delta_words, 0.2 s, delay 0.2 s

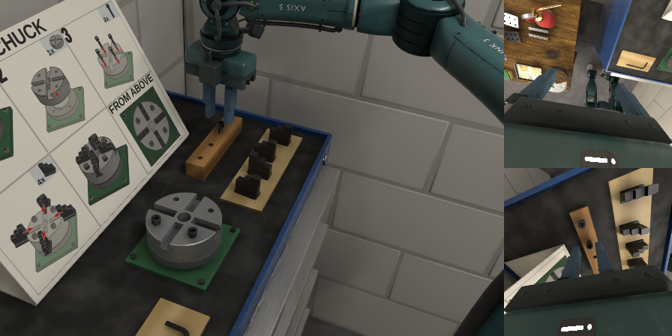R -30 481 751, -1 100 -1, 89 0 -45, 27. L -169 266 88, 0 100 0, 38 0 92, 110. Base. Camera 552, 4 63 78, 100 -6 0

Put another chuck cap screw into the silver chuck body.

R right 2 down 9 near 1 tipaway 0 L right 0
